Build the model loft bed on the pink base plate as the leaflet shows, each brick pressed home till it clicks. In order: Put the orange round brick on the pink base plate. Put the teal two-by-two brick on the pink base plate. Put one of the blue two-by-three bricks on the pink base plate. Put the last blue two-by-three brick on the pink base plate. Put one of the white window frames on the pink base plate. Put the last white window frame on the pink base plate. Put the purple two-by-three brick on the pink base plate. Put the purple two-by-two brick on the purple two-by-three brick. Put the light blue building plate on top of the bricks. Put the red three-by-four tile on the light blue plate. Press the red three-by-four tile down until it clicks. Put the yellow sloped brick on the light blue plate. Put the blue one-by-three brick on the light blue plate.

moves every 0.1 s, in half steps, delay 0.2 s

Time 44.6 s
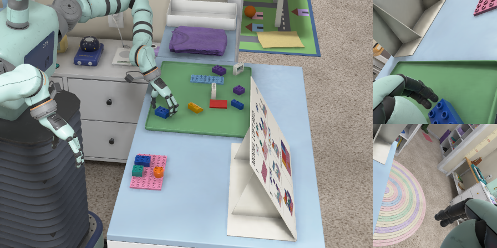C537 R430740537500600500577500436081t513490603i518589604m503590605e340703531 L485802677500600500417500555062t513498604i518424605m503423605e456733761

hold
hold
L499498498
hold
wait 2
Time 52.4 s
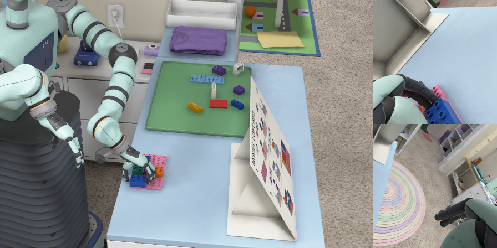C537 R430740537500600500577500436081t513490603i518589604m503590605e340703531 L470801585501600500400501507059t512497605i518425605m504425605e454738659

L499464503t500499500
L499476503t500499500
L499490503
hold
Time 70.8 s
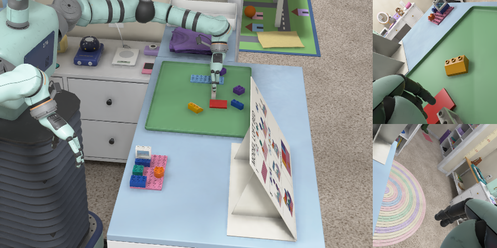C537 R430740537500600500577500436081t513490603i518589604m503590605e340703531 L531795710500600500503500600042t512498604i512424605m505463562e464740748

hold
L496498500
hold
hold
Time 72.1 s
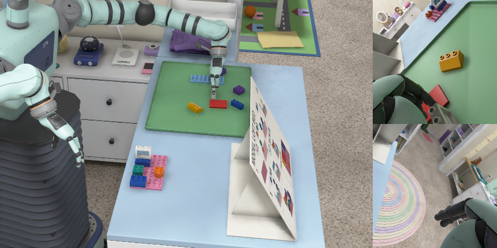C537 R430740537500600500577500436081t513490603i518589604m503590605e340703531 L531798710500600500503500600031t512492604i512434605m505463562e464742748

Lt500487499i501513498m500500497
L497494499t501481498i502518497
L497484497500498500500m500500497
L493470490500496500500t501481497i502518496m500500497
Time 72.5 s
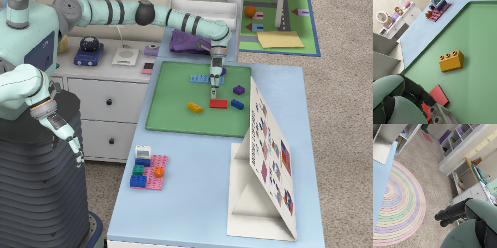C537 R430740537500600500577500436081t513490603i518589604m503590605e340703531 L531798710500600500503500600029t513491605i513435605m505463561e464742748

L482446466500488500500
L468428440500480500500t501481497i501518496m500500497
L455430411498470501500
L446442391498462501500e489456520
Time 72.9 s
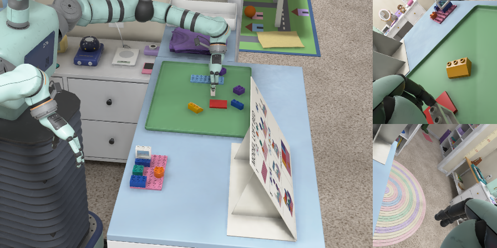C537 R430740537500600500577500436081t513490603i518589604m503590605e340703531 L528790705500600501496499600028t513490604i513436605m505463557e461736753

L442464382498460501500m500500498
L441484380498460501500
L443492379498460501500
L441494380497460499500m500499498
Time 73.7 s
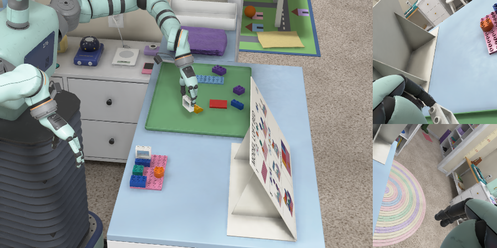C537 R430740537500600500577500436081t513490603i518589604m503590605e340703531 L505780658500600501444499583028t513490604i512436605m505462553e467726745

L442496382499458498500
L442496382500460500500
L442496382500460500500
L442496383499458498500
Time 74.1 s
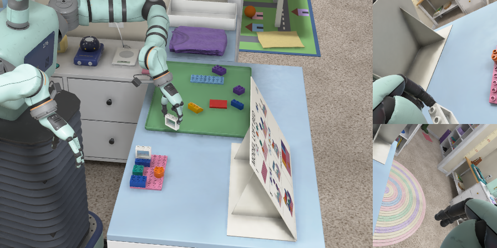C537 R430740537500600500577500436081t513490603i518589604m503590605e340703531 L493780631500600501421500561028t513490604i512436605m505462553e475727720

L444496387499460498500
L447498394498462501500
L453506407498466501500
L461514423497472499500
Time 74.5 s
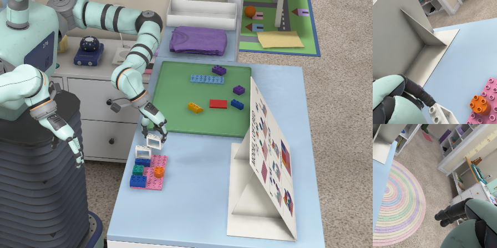C537 R430740537500600500577500436081t513490603i518589604m503590605e340703531 L480779604500600501406500535028t513490604i512436605m505462553e471725686

L469530442497478499500
L477542460498484501500
L487538477498490501500
L493526490
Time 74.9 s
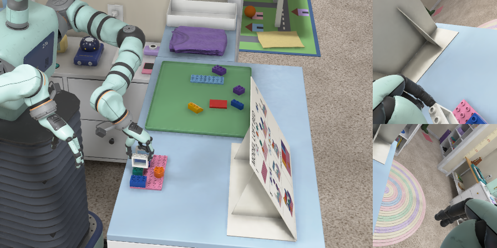C537 R430740537500600500577500436081t513490603i518589604m503590605e340703531 L471784586500600501401500513028t513490604i512436605m505462553e458727663

L497512497
hold
hold
hold
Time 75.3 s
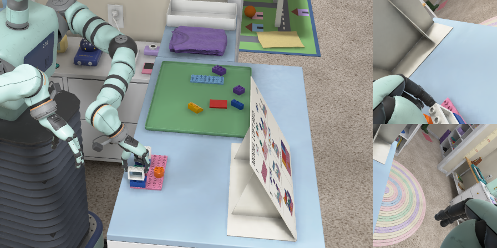C537 R430740537500600500577500436081t513490603i518589604m503590605e340703531 L469790582500600500400500509028t513490604i512436605m505462553e454731658

hold
L500496504
L501496506
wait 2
L497498503
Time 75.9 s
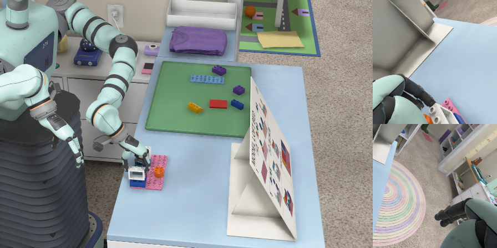C537 R430740537500600500577500436081t513490603i518589604m503590605e340703531 L470790582500600500400500509028t513490604i512436605m505462553e454731658

hold
L500498504
L502502504
L503504503
L502502504
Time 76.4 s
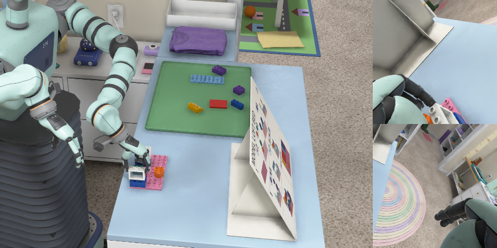C537 R430740537500600500577500436081t513490603i518589604m503590605e340703531 L470791583500600500400500509028t513490604i512436605m505462553e454731659

L499502503
L499504503
hold
L499502503
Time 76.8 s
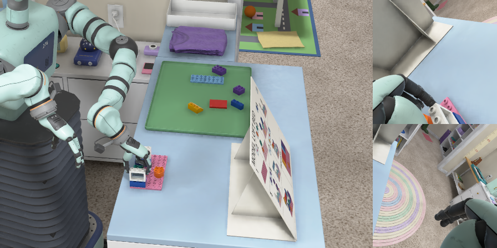C537 R430740537500600500577500436081t513490603i518589604m503590605e340703531 L470792583500600500400500509028t513490604i512436605m505462553e454732659

L499502503
hold
hold
L498500501
L498496501499500498500
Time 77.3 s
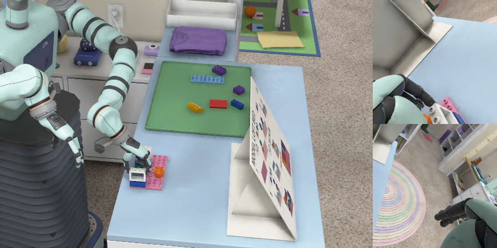C537 R430740537500600500577500436081t513490603i518589604m503590605e340703531 L470792583500600500400500509028t512490604i512436605m505462553e454733659

L498498501
hold
L499502503
L499504503
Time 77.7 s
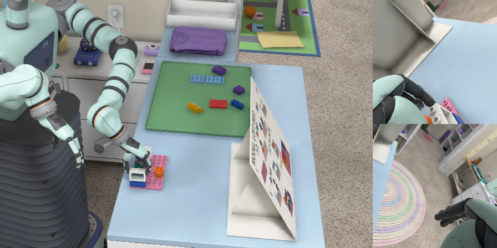C537 R430740537500600500577500436081t513490603i518589604m503590605e340703531 L470792582501600500400501509028t512490604i512436605m505462553e454732658

L497510503
L499516503
L499520503
L498522501
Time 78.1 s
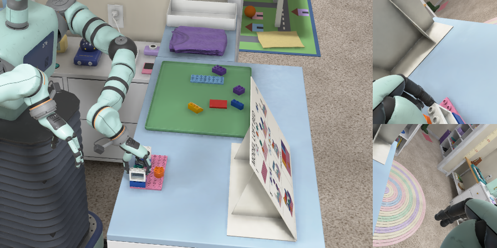C537 R430740537500600500577500436081t513490603i518589604m503590605e340703531 L470792583501600499400501509028t512490604i512436605m505462553e454733658

L499514503
hold
hold
L499508503t501485499i502513498
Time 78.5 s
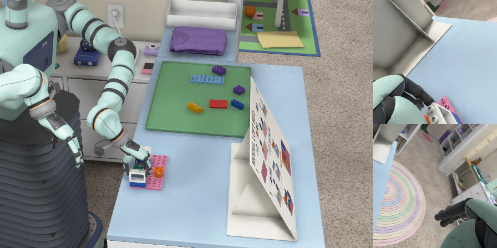C537 R430740537500600500577500436081t513490603i518589604m503590605e340703531 L470794583501600499400501509029t512491604i512436605m505462553e453734658

L500504504500500500500t500495500i500505500
L500502504t500501500i500499500
L499500503t500501500
Lt500501500i500498500
L497494503t500501500i500498500
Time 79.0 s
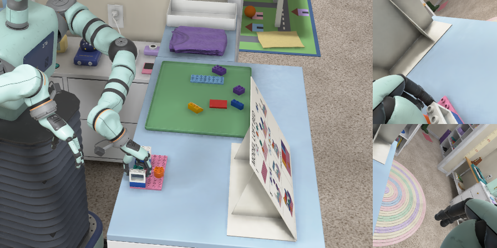C537 R430740537500600500577500436081t513490603i518589604m503590605e340703531 L470794583501600500400501509031t512493604i512435605m505462553e454734659

Lt500505500i500492500m500500501
L497492503t500508500i500490500m500501505
L499484503t500505500i500491500m500502506
L499474503501500502500t500501500m500501506
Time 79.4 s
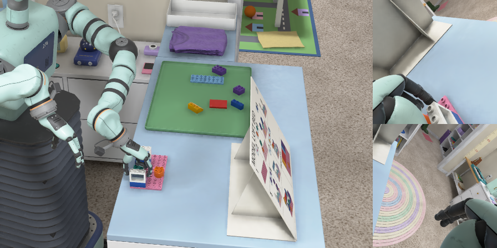C537 R430740537500600500577500436081t513490603i518589604m503590605e340703531 L470794583501600500400501509036t512496604i512430605m505462553e454734659

L499464503m500500505
L499458503e501472497
L497470503m500500503
L497488503
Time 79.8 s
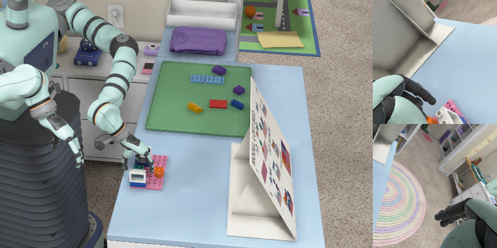C537 R430740537500600500577500436081t513490603i518589604m503590605e340703531 L470788583500600500400500509042t512498604i512424605m505464560e454731659

Lm500500501
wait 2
Lt500501500i501498500m500500503
Lt500505500i503494500m499497517
Lt500509500i504491500m498479536
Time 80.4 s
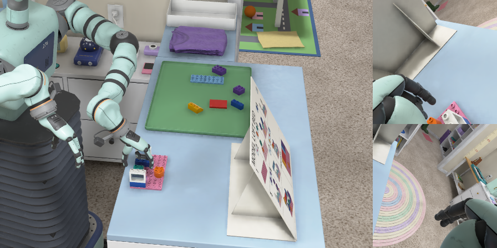C537 R430740537500600500577500436081t513490603i518589604m503590605e340703531 L470786583500600500400500509042t512498604i512424605m505464562e455728659

Lt500511499i504490499m499459538
L499496503i503493499m499451526
Lm500464509
Lm500481501
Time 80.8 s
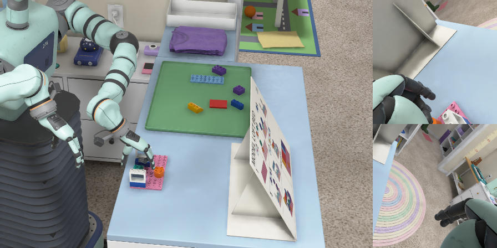C537 R430740537500600500577500436081t513490603i518589604m503590605e340703531 L470786583500600500400500509069t512508604i516414605m504439601e455728659

hold
Lt500498501i500506501m500503500
L499490503t500492501i500508501m500510500
L501484506t500489501i500508501m500511500
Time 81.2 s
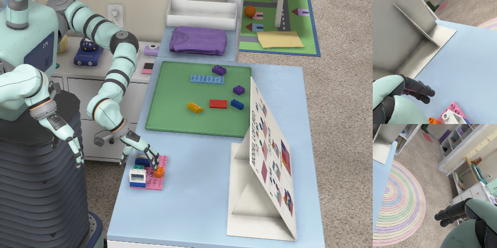C537 R430740537500600500577500436081t513490603i518589604m503590605e340703531 L470786583500600500400500509080t512510603i518411604m504412605e455728659

L507486525500502500500t500490501i500506500m500504500
L515492548500504500500t501495501i500501500
L528496580500508500500t500500501i500504501m500501500
L539498605500510500500t500506498i500502500m500502500
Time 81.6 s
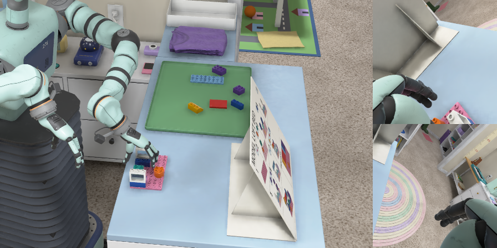C537 R430740537500600500577500436081t513490603i518589604m503590605e340703531 L471784585500600500400500510068t512501605i517420605m504421605e457727661

L544498621501512502500t500501499m500503500
L547498626501514502500t500500499
L547498628501512502500t500498500
L547498628503512501500t500497500
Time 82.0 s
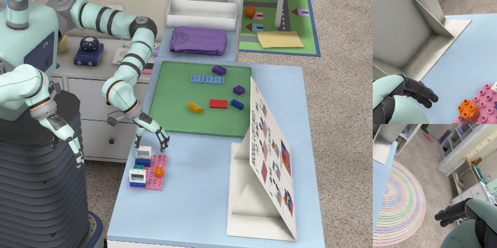C537 R430740537500600500577500436081t513490603i518589604m503590605e340703531 L480784605501600499402501517066t513502605i517423606m504422605e470725683

L545498627503512501500t500496500i500504500m500502499
L547498628501512502500t500490501i500508501m500504500
L547498628500512500500t500499500i500499500m500499500
L547498628502514499500t500501499i500497500m500498500
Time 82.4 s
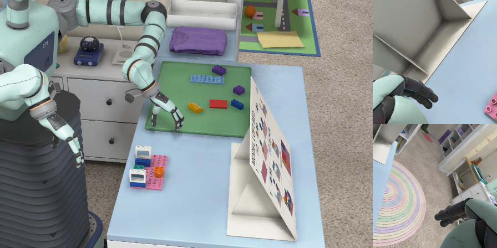C537 R430740537500600500577500436081t513490603i518589604m503590605e340703531 L492784636500600499404500528060t513498605i517425605m504424605e474725721

L547498628503514501500m500498500e456484617
L547496626500512500500e449480605
L547496626500512500500t500501500e445482591
L547498626500512500500e441482582
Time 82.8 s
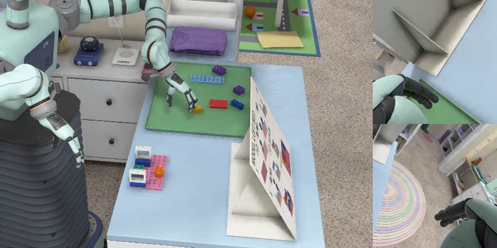C537 R430740537500600500577500436081t513490603i518589604m503590605e340703531 L501784661500600500407500537060t513497605i517424606m504423605e468723742

L547498626500512500500e443480568
L547498626500512500500
L546500624500514500500
L548496623502514499500
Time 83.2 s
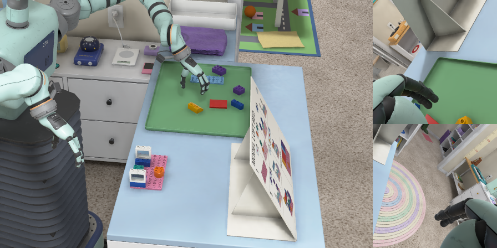C537 R430740537500600500577500436081t513490603i518589604m503590605e340703531 L512784688500600499411500546061t513498605i517424606m504423605e455719761

L548496623502512499500
L546498624502512499500
L544498621502514499500
L543500612500514500500
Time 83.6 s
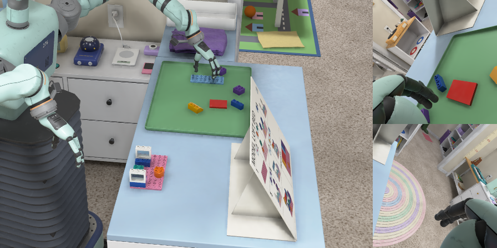C537 R430740537500600500577500436081t513490603i518589604m503590605e340703531 L525784719500600499416500555061t513498605i517424606m504423605e446717770

L536510598500510500500
L528524582502508499500
L522540563502508499500
L516550545
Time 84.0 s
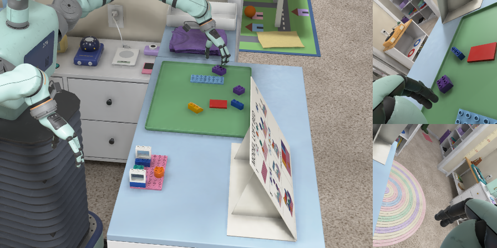C537 R430740537500600500577500436081t513490603i518589604m503590605e340703531 L533785741499600499421500562061t513498605i517424606m504423605e447722769

L509542529502502499500
L502526514
L500510504
hold
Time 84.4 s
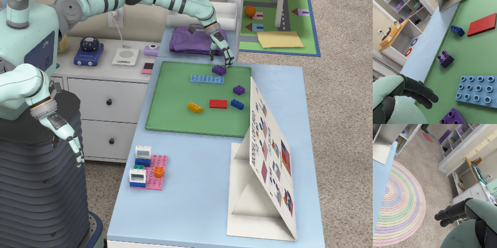C537 R430740537500600500577500436081t513490603i518589604m503590605e340703531 L538795752499600499424500565061t513498605i517424606m504423605e452732766

hold
hold
hold
hold
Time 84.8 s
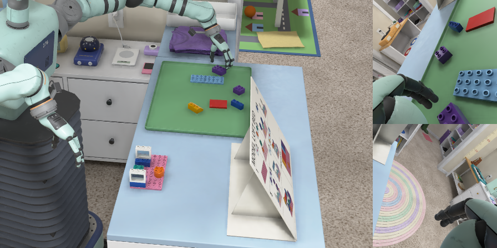C537 R430740537500600500577500436081t513490603i518589604m503590605e340703531 L538797753500600500424500565061t513498605i517424606m504423605e452733765

L497496499
L498496496
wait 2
L497496499
hold
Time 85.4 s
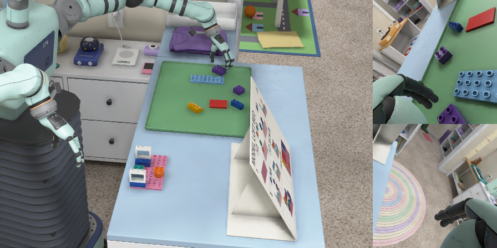C537 R430740537500600500577500436081t513490603i518589604m503590605e340703531 L538797752500600500424500565061t513498605i517424606m504423605e452733765

L497502499
L496512500
L496518500e503526497
L498520501
L498516501
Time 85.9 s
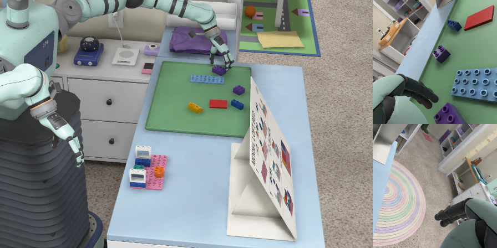C537 R430740537500600500577500436081t513490603i518589604m503590605e340703531 L538799752500600500424500565061t513498605i517424606m504423605e452734765

hold
L497498499
hold
hold
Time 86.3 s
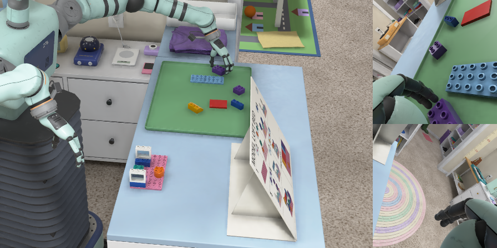C537 R430740537500600500577500436081t513490603i518589604m503590605e340703531 L538802752500600500424500565061t513498605i517424606m504423605e452737764

Lt500495500i500504500m500505500
hold
Lm500505500
Lt500496500i500504500m500505500
Lt500496500i500504500m500505500
Lt500496500i500504500m500505500
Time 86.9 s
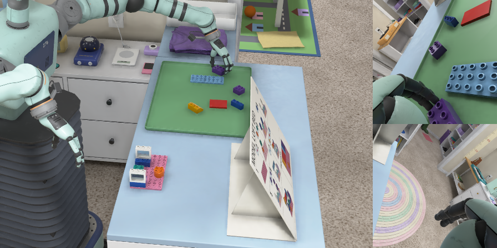C537 R430740537500600500577500436081t513490603i518589604m503590605e340703531 L538802752500600500424500565053t513494605i517427606m504428605e452737764

Lt500496500i500504500m500505500
Lt500501500i500504500m500501500
Lt500501500i500505500
Li501500500
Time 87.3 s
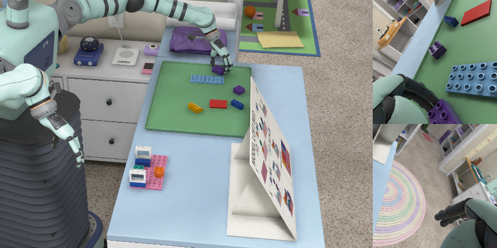C537 R430740537500600500577500436081t513490603i518589604m503590605e340703531 L538802752500600500424500565045t513491605i517432606m504433605e452737764

Lt500489499i500505499m500504499
Lt501478497i500511498m500507499
Lt502472494i499516497m500509498
Lm500509498
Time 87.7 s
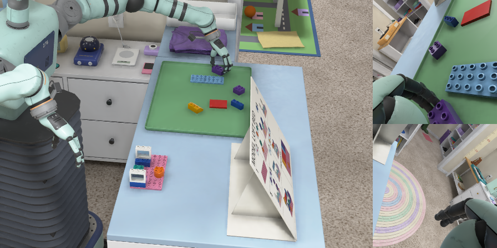C537 R430740537500600500577500436081t513490603i518589604m503590605e340703531 L538802752500600500424500565044t513490605i518434605m504434605e452737764

L497490497t502473494i499518496m500511497
L495478494i500518496
L489458481500498500500
L478438457500494500500
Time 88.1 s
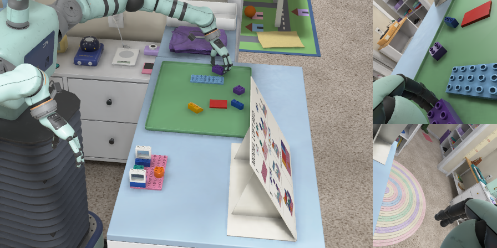C537 R430740537500600500577500436081t513490603i518589604m503590605e340703531 L538801752500600500424500565042t513489604i517434605m503434605e452737765

L464428431500490500500
L452432403500488500500
L445448389498486501500
L442472383498486501500
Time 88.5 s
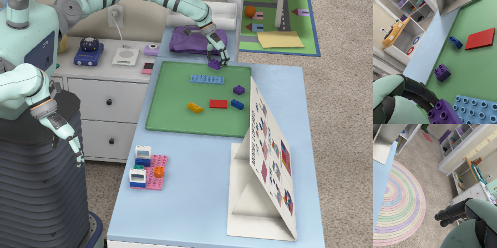C537 R430740537500600500577500436081t513490603i518589604m503590605e340703531 L532788740500600501420499560042t513489605i518435605m503434605e447726770

L444488383498486501500
L444494383498486501500
L442496383498484501500
L442496383498484501500
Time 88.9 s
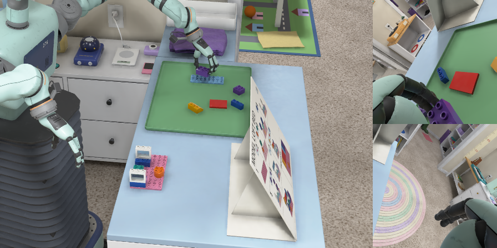C537 R430740537500600500577500436081t513490603i518589604m503590605e340703531 L520783715500600501414500551042t513489605i518435605m503434605e444718771

L442496383498484501500e549518458
L445498384498484501500
L445498384498484501500
L443498385498484501500
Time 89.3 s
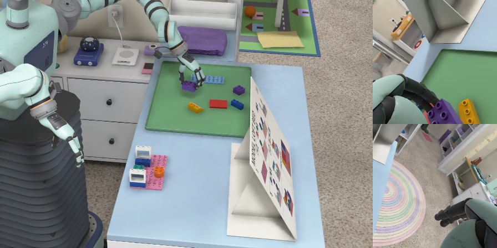C537 R430740537500600500577500436081t513490603i518589604m503590605e340703531 L506783685500600500408500539042t513489605i518435605m503434605e455722762

L443496385498486501500
L443496385500486500500
L443496385500484500500e553510375
L443496385500484500500
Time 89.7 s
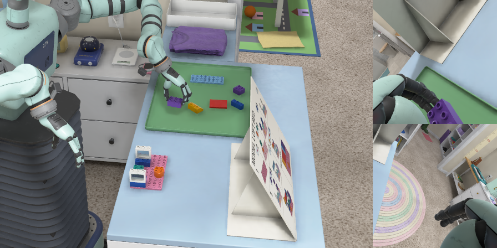C537 R430740537500600500577500436081t513490603i518589604m503590605e340703531 L495783663499600500404500530042t513489605i518435605m503434605e466727748

L446496391499484498500
L448498396499486498500
L454498409500488500500
L461496423498490501500
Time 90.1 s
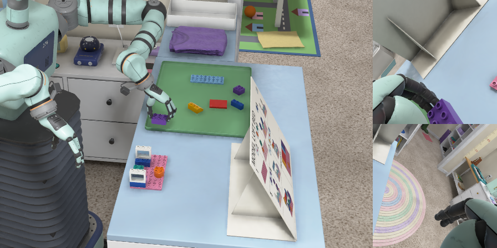C537 R430740537500600500577500436081t513490603i518589604m503590605e340703531 L481783635500600500401500517042t513489605i518435605m503434605e475728711

L468496440498492501500
L475496454498494501500
L481498469497496499500
L491502484499498498500
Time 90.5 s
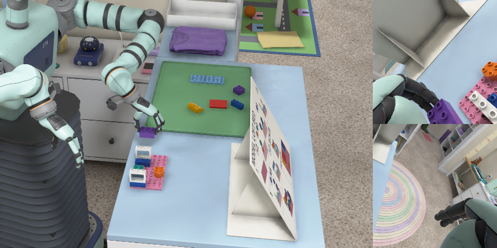C537 R430740537500600500577500436081t513490603i518589604m503590605e340703531 L474783621499600500401499510042t513489605i518435605m503434605e474727696

L496504495
hold
hold
hold
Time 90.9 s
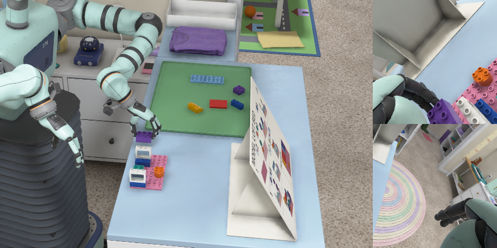C537 R430740537500600500577500436081t513490603i518589604m503590605e340703531 L473784618500600500400500509042t513489605i518435605m503434605e472727690

hold
hold
L498498505500498500500
hold
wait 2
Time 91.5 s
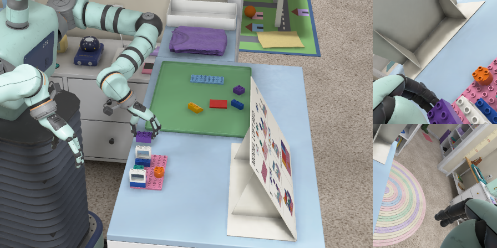C537 R430740537500600500577500436081t513490603i518589604m503590605e340703531 L473785618500600500400500508042t513489605i518435605m503434605e472727690

L500502500
L500512500499502503500
L500528500
L501540502
L499546503
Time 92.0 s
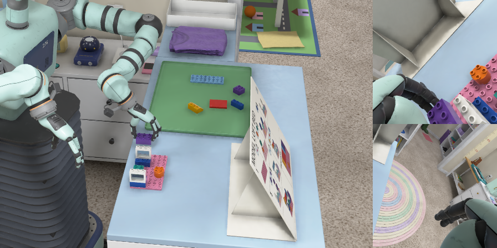C537 R430740537500600500577500436081t513490603i518589604m503590605e340703531 L473787618499600500400499509042t513489605i518435605m503434605e472728690

L497544503
L497532503
L499518503
L498510501
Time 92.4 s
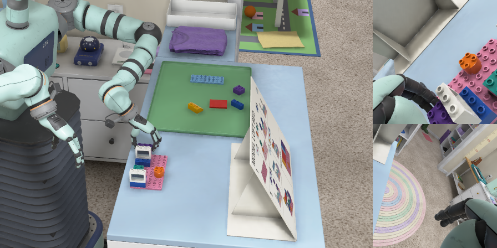C537 R430740537500600500577500436081t513490603i518589604m503590605e340703531 L473797618499600500400499509042t513489605i518435605m503434605e471735690

L498506501
L498504501
L500502500
L500502500
